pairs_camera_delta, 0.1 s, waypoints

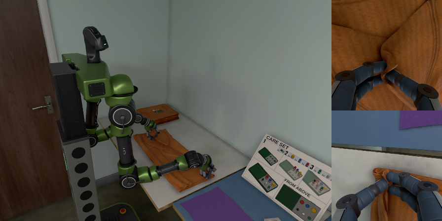R 262 385 1298, 32 75 58, -72 59 -37, 0, tips 0 -5 144, 12 8 144, -12 8 144. L -86 206 1643, 24 80 55, 95 -30 2, 0, tips 0 6 143, 12 -8 144, -12 -8 144. Base. Camera 919, 3 -91 -42

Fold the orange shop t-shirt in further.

R: position x=+1 y=+0 z=+0 thumb thumb_x=+0 thumb_y=-1 thumb_z=-3 index index_x=+0 index_y=+1 index_z=-1 middle middle_x=+0 middle_y=+1 middle_z=-1 | L: position x=+0 y=+0 z=+0 thumb thumb_x=+0 thumb_y=+1 thumb_z=-3 index index_x=+0 index_y=-2 index_z=-1 middle middle_x=+0 middle_y=-2 middle_z=-1 | base forward=+0 left=+1 turn_left=+0.0
